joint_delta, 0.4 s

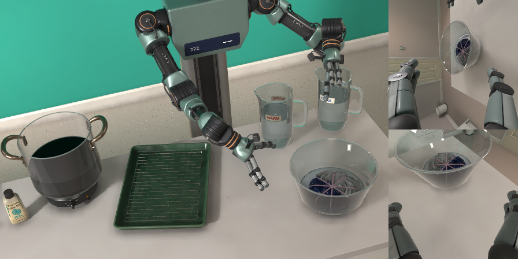R joints 50 -12 56 32 -75 37, 728 32 141, 38 67 -63, 87 -49 0, 126, tips 0 -99 128, 12 98 131, -12 99 131. L joints 27 45 119 58 -80 14, 595 296 298, 75 -33 -57, -59 6 -81, 126, tips 0 75 145, 12 -74 147, -12 -74 147. Torso joints 659. Camera 2024 -397 1414, -78 11 -62, 23 97 -11

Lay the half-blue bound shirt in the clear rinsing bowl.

R467543681464360605500t500497497i500504497m500504497 L499501499501502500500
